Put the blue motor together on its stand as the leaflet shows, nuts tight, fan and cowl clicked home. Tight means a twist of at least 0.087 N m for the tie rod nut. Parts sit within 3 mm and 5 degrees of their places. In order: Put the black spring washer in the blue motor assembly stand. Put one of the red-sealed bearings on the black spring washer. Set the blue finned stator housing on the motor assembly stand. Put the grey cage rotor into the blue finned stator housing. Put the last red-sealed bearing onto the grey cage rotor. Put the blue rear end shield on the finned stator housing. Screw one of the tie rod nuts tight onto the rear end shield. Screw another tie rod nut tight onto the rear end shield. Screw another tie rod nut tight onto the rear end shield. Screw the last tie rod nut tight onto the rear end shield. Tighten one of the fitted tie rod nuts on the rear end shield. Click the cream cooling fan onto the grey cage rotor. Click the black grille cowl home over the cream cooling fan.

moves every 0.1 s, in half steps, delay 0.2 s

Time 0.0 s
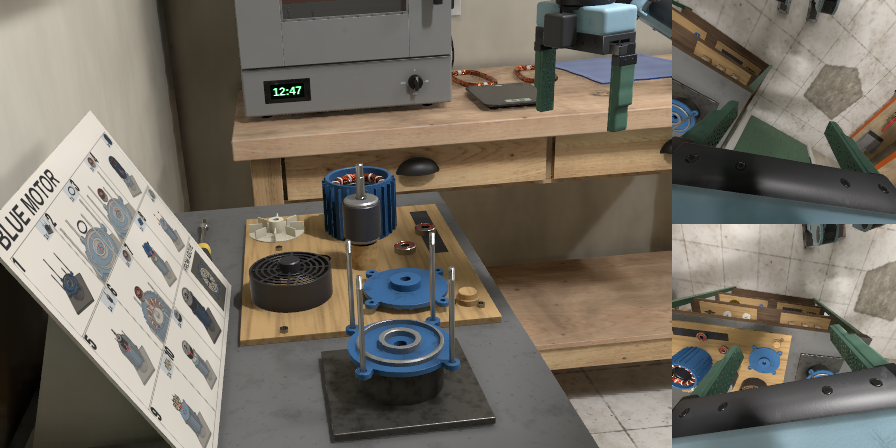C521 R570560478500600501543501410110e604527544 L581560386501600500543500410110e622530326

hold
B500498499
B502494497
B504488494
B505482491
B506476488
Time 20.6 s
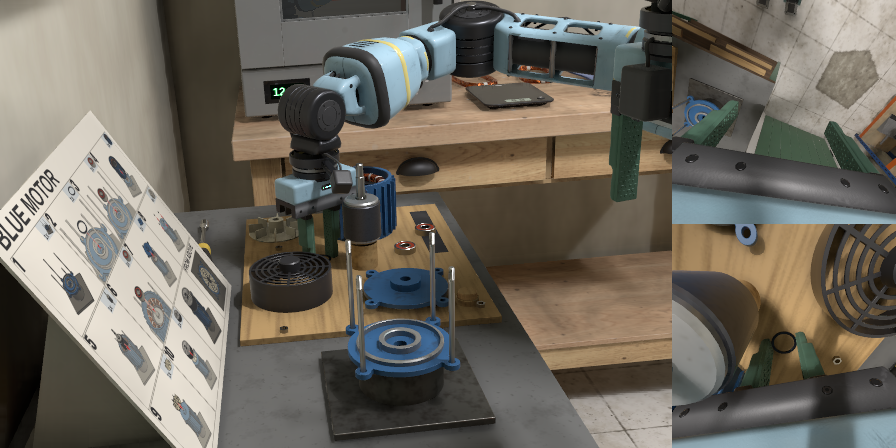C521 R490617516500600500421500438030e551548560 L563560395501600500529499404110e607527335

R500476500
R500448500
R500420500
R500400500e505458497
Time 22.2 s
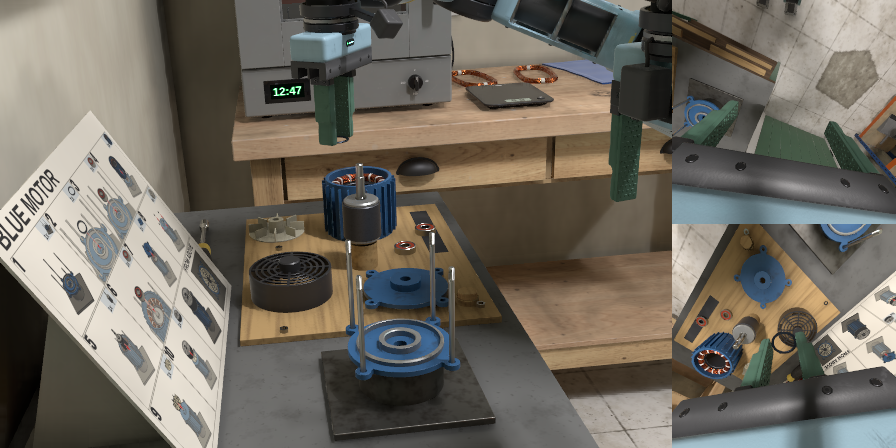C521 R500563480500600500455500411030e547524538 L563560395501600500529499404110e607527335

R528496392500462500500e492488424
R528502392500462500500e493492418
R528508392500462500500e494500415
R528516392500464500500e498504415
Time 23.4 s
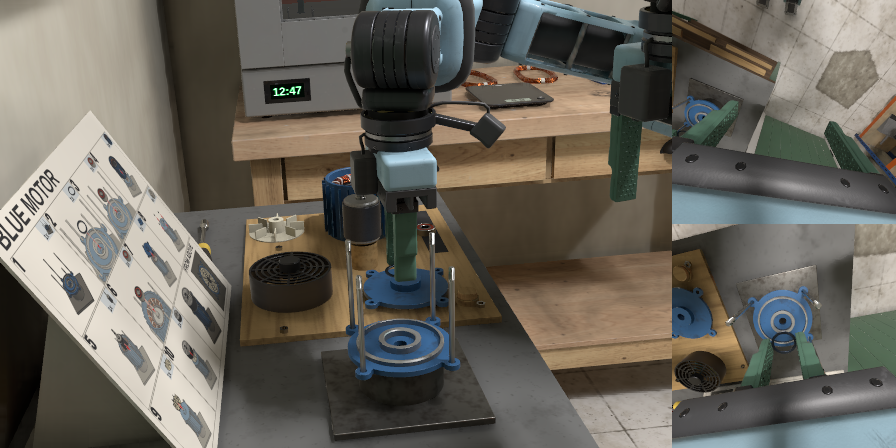C521 R513588433500600500511500401030e542534504 L563560395501600500529499404110e607527335

R500522500
hold
hold
R497512503500504500500
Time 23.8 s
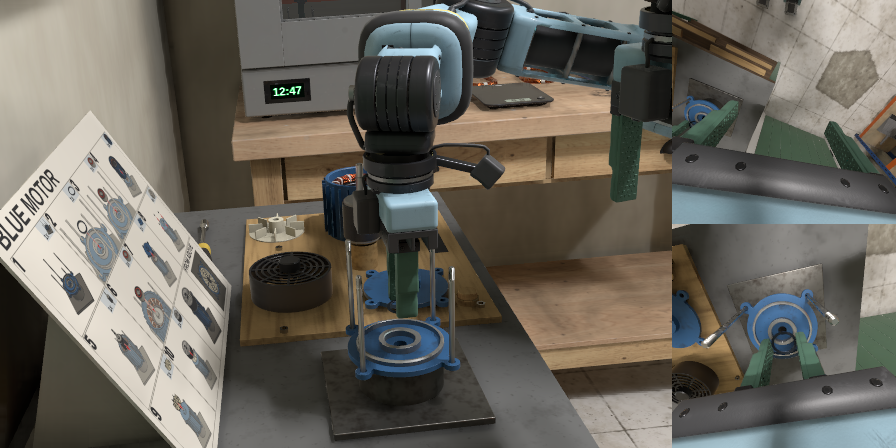C521 R513594433500600500511500401030e541537504 L563560395501600500529499404110e607527335

R495526503500506498500
R495536503
R497536503500502500500
R500530502
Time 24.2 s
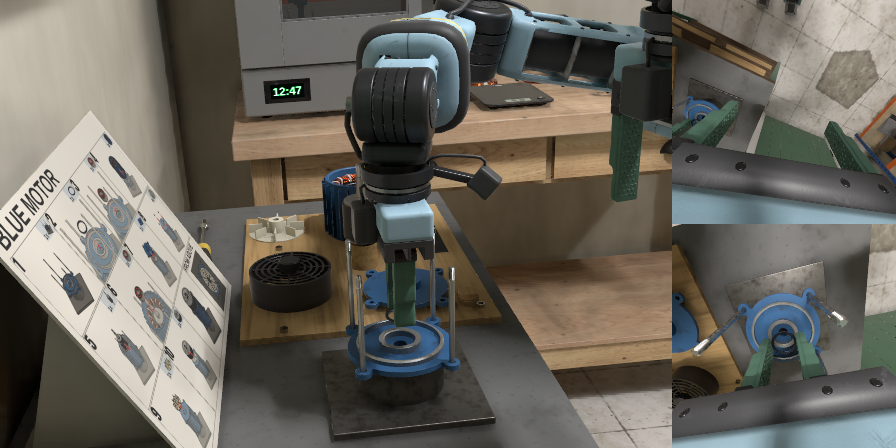C521 R512599433501600500508500400030e540539504 L563560395501600500529499404110e607527335

R502522500
R500512500
hold
hold
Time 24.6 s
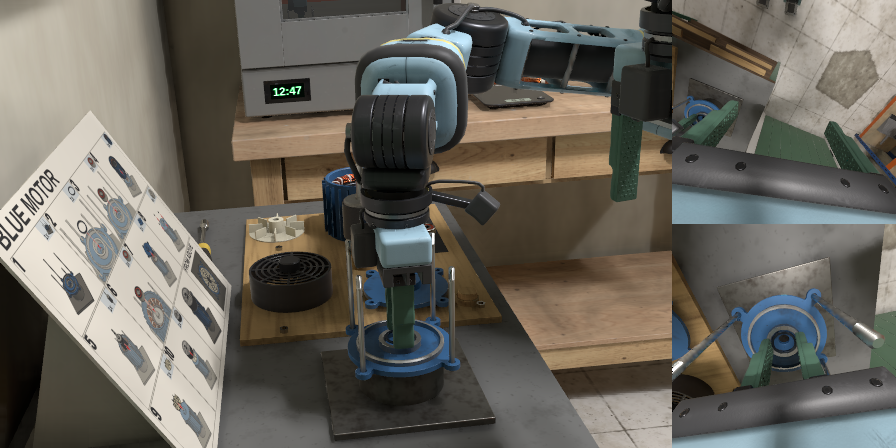C521 R512603433500600500508500400030e539542505 L563560395500600500529499404110e607527335

R500502500500500500510
R500500500
hold
hold
hold
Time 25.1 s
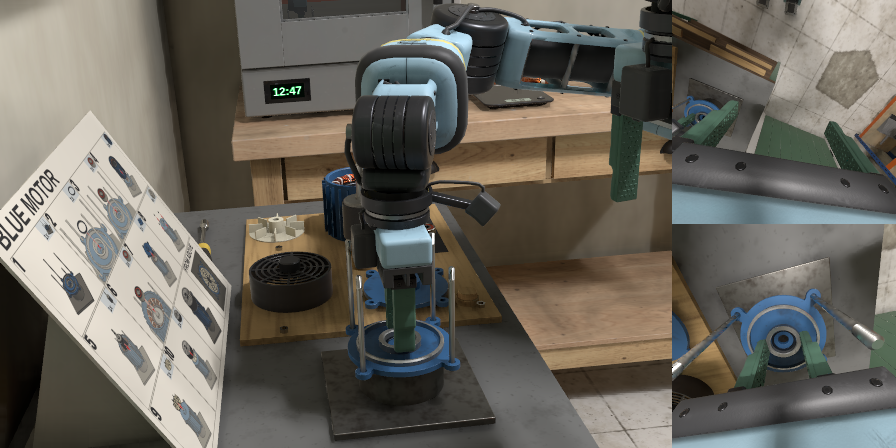C521 R512603433501600500508500400040e539542505 L563560395501600500529499404110e607527335

hold
R500474500500500500506e503482497
R500444500e508464500
R500416500
R500404500
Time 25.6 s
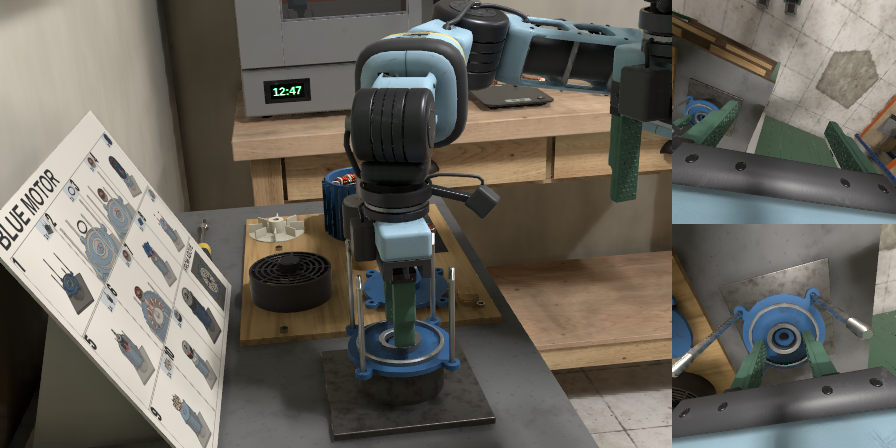C521 R512598433500600500508500400046e540538505 L563560395501600500529499404110e607527335

R500396500
R501398506
R507416535500498500500e512456528
R513438569500494500500e508464566
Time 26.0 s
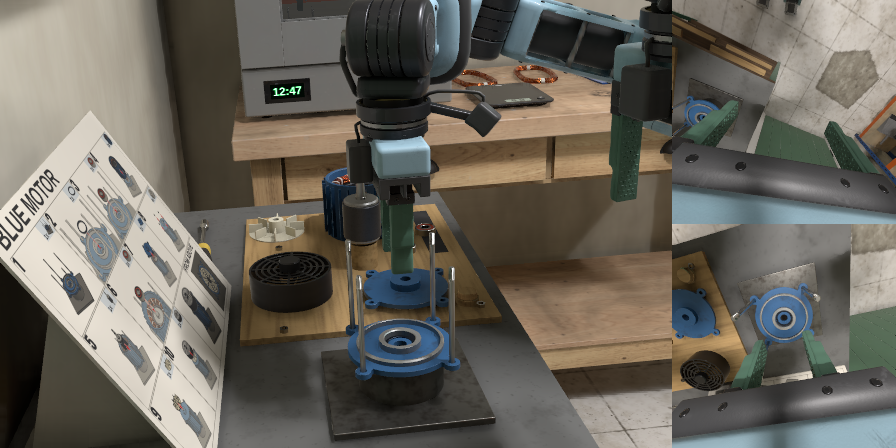C521 R512576434500600499508499400046e543529504 L563560395501600500529499404110e607527335

R516462595502494500500e505480591
R517482601500492498500e507492603
R518494603500492498500
R520502604502492500500
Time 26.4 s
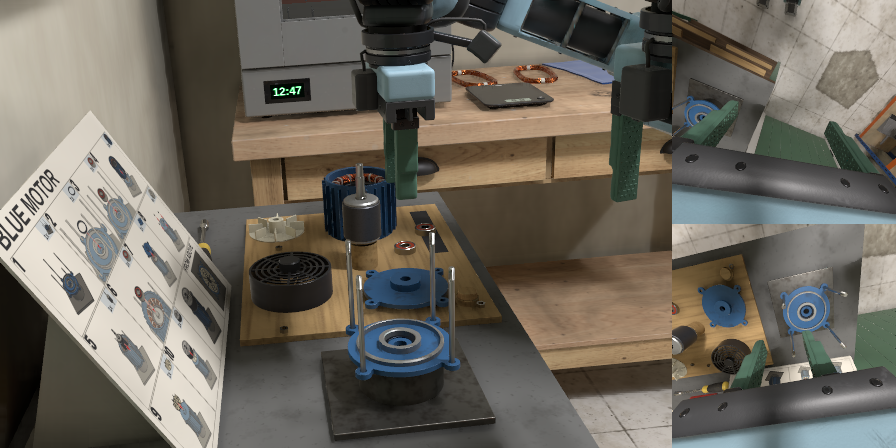C521 R515567452500600499513499401046e544524522 L563560395501600500529499404110e607527335

R520508606502494500500
R518512605500494498500e527514599
R518516605500492498500
R518518603502492500500
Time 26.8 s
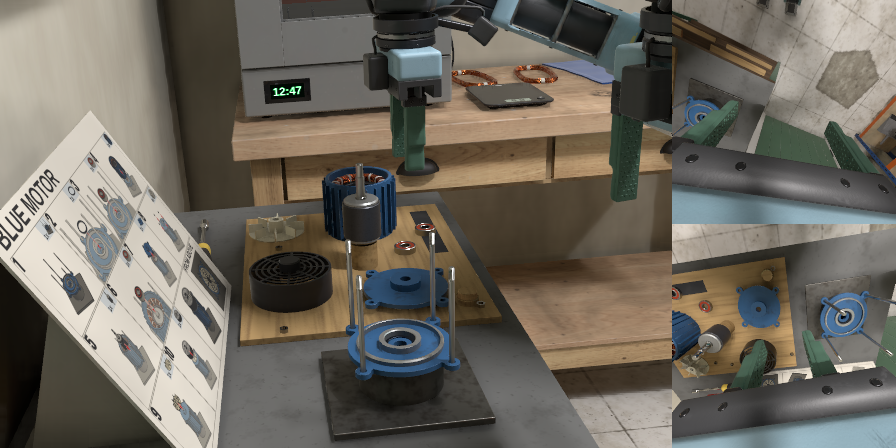C521 R519568474500600499518499402046e548526544 L563560395500600500529500404110e607527335

R518524603502492500500
R518528603502492500500
R519532600500494498500
R519534598500494498500e555534574
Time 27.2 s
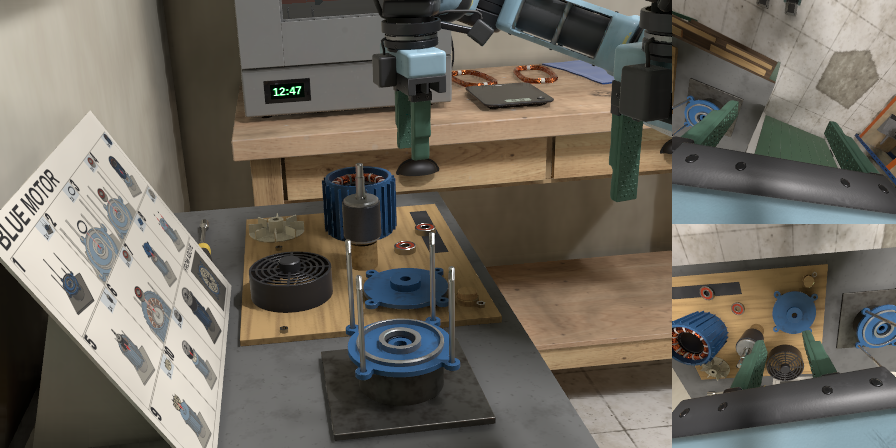C521 R523573497500600500524500403046e557533564 L563560395500600500529500404110e607527335

R518540596502492500500
R516546593502492500500
R515554589502494500500
R516562585500494500500
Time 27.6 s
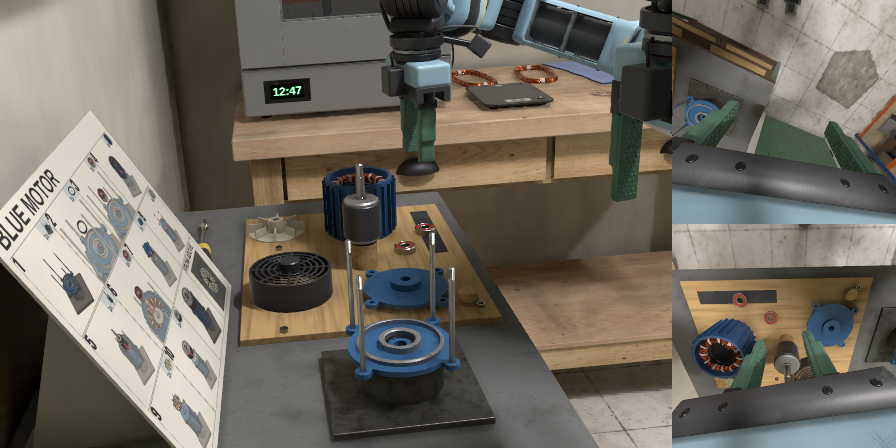C521 R527582518500600500529499404046e569542579 L563560395500600500529500404110e607527335

R514570575
R511576563502496500500
R509576543
R505570523500498500500
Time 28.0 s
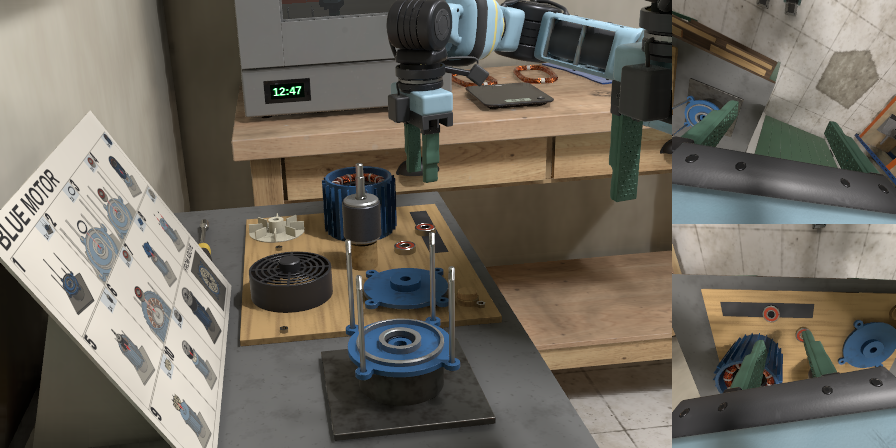C521 R530596534500600500533500405046e581552589 L563560395500600500529499404110e607527335

R500556510
R500540502
R500520500
R500506500
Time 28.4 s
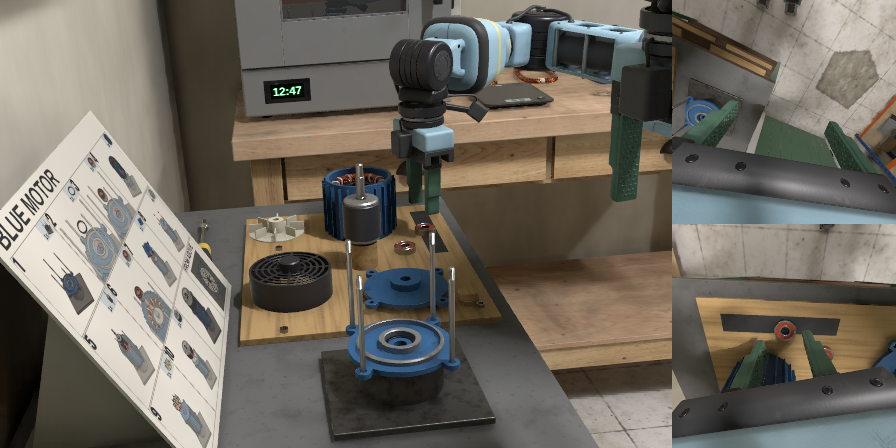C521 R530609537500600500533500406046e585555591 L563560395501600500529499404110e607527335

hold
hold
R502514498
R503526497
R502530498
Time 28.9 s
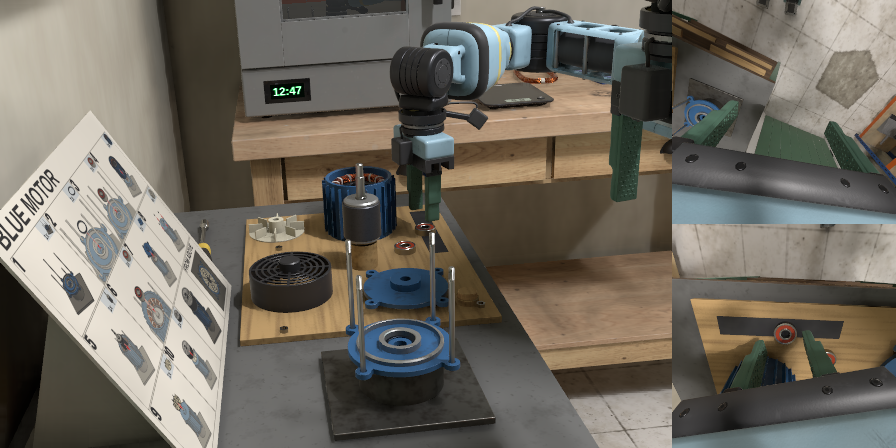C521 R530610537500600500533500406046e585555591 L563560395501600500529499404110e607527335

R500524500
R500514500
hold
hold
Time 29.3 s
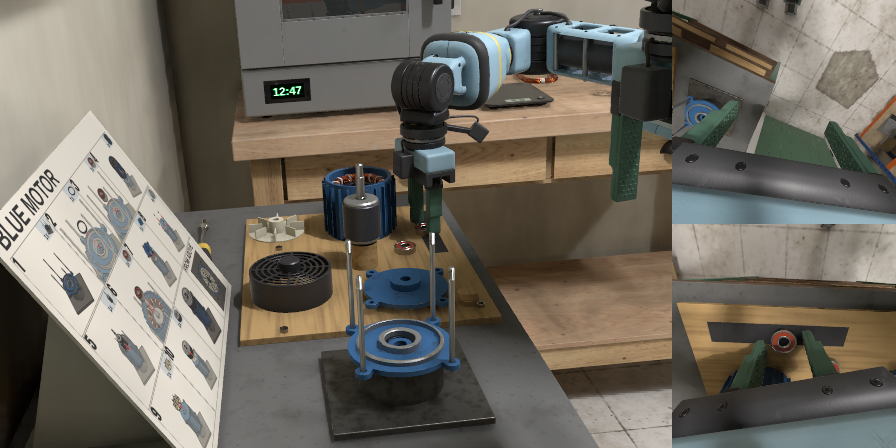C521 R531616537500600500533500406046e584556591 L563560395501600500529499404110e607527335

R500500500500500500482
hold
hold
hold
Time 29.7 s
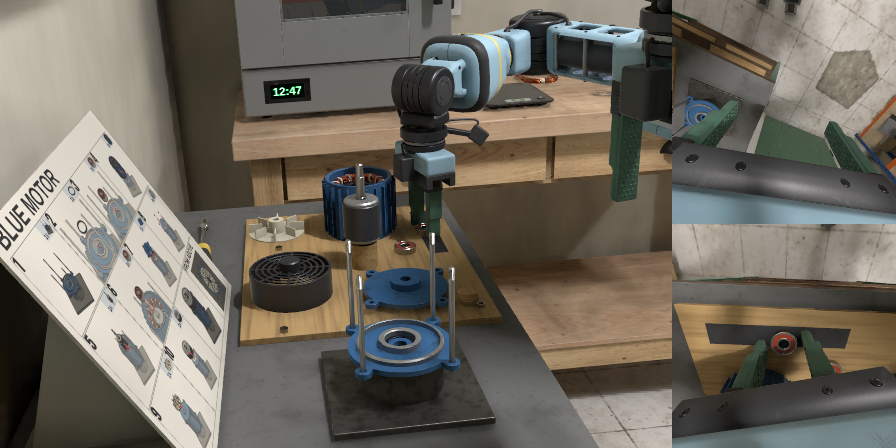C521 R531616537500600500533500406032e584556591 L563560395501600500529499404110e607527335

hold
R500500500500500500495
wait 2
R499476496
R498452488
R492440463500502500500
R488438435500506500500e449466470 Le500500500
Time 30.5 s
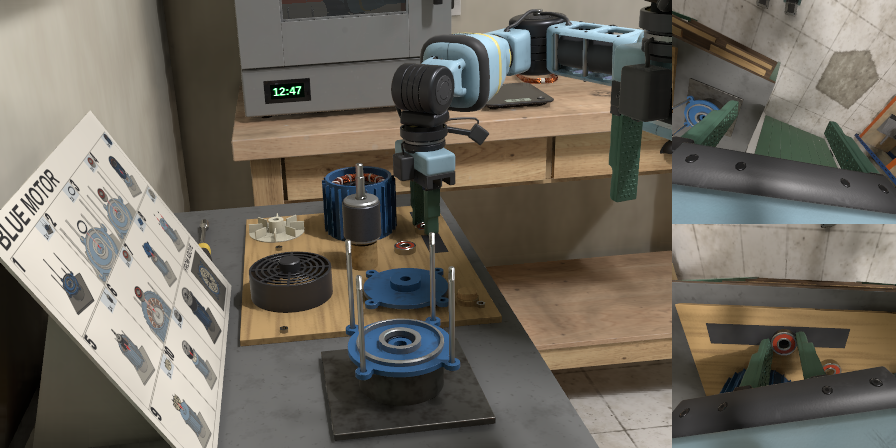C521 R530612536500600500533500406031e584555590 L563560395501600500529499404110e607527335

R485438417500506500500
R483442410500506500500
R484448405500506498500
R482450406500506498500
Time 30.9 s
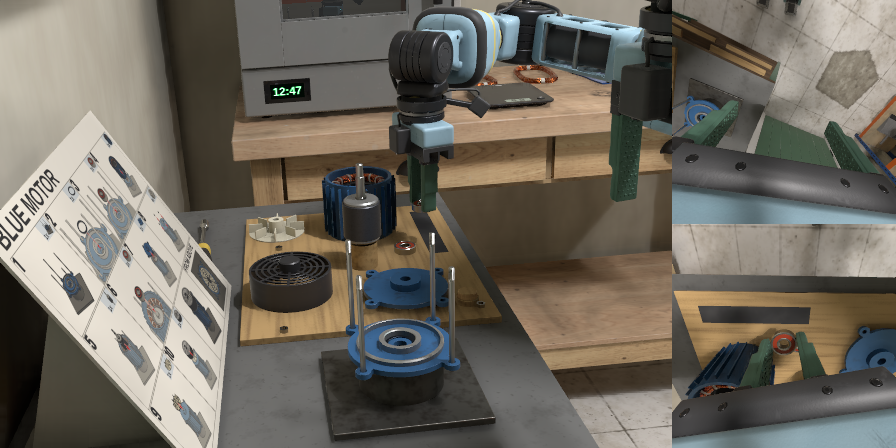C521 R528599522500600500530500405031e571547582 L563560395501600500529499404110e607527335

R482452406500508500500
R482454404498508500500e446456430
R483456401498506500500
R481458402500506502500
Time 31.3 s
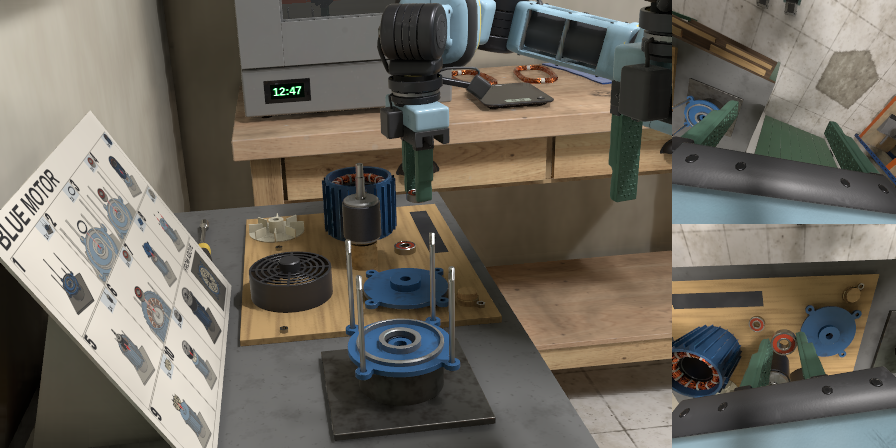C521 R524589501501600500524500403031e557539567 L563560395501600499529499404110e607527335

R481460402500508502500
R481460402498508500500e465466411
R483464401498506500500e470468408
R483466399500506500500e476472405
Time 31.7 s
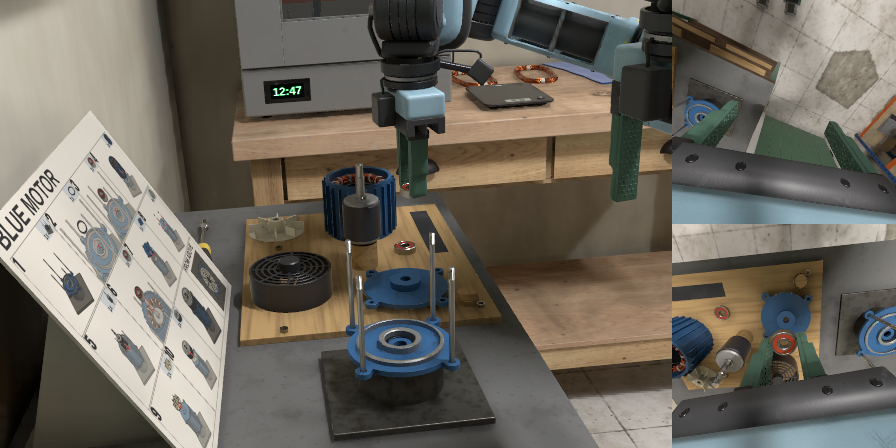C521 R520579480501600500519500402031e548531548 L563560395501600499529499404110e607527335

R481468400500508500500e481476402
R480470398498508502500
R480476398498506502500
R482486397500506500500
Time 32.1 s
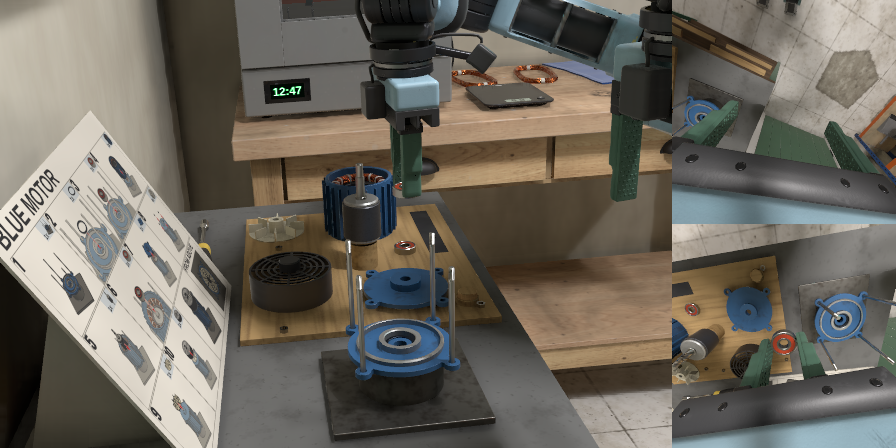C521 R516572458501600500514500401031e544526526 L563560395501600500529499404110e607527335

R484510405500508500500
R485538421e500518422
R488570455498502502500e494528462
R495592487e487536495
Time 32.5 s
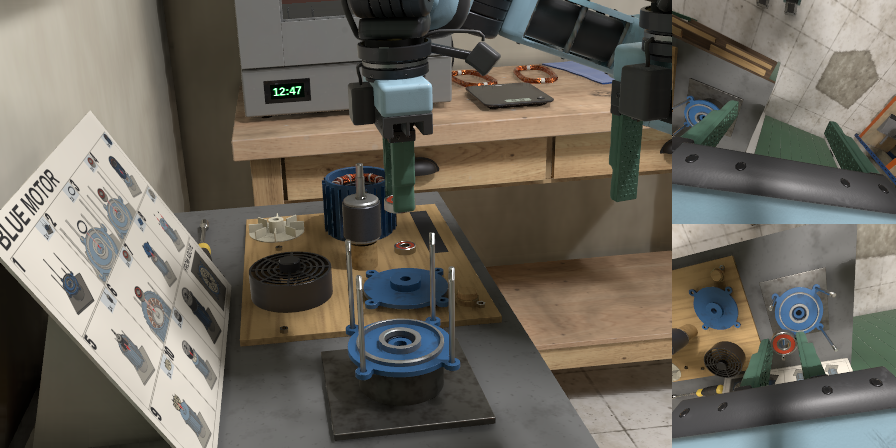C521 R513571437501600500509500400031e544527504 L563560395501600500529499404110e607527335

R498594502
R500578502
R500560500
R500542500
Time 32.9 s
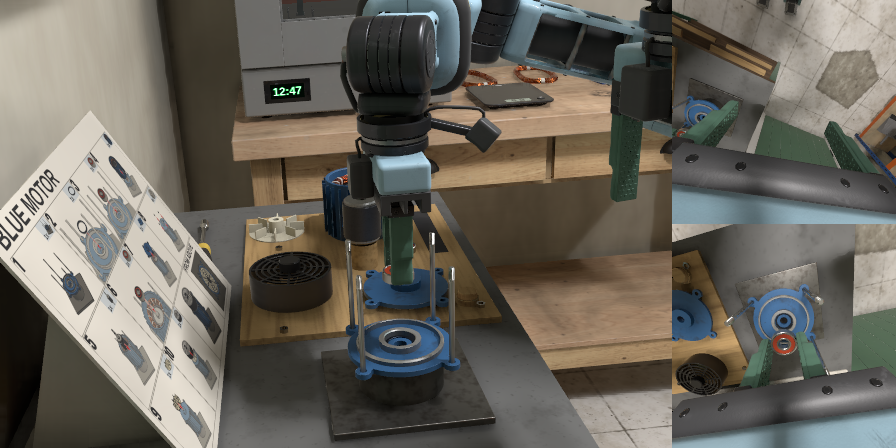C521 R512590433501600500508500400031e541536504 L563560395500600500529499404110e607527335

R500522502
hold
hold
hold
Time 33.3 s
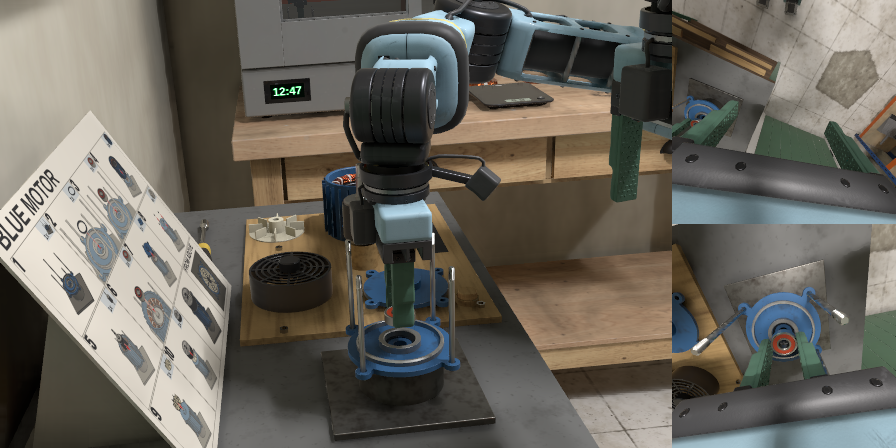C521 R512597433500600500508500400031e540539505 L563560395501600500529499404110e607527335

R500508498
R498518498
R498524500
R500522500
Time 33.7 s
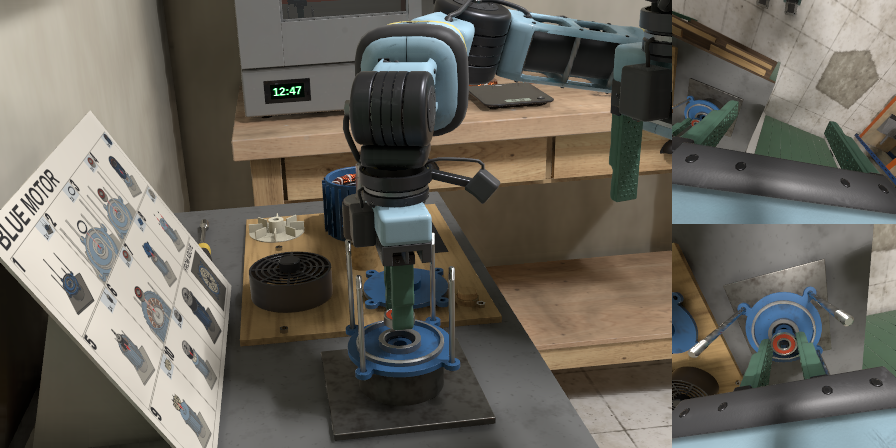C521 R512599433500600500508500400031e540540504 L563560395501600500529499404110e607527335

R502520500
R500516500
R498510500
hold
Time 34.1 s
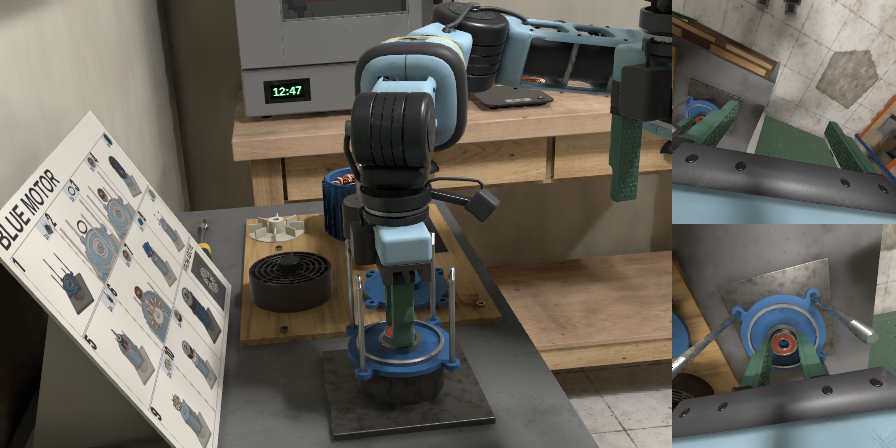C521 R512603433501600500508500400031e539542504 L563560395501600500529499404110e607527335

R500504500
hold
R500504500500500500515
R500502500500500500507
R500500500
R498500502
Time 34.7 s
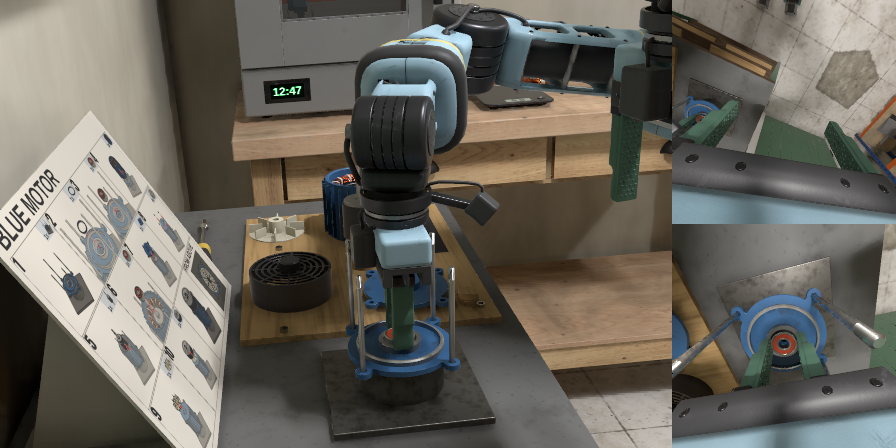C521 R512603433501600499508499400038e539542504 L563560395501600500529499404110e607527335

hold
hold
hold
hold
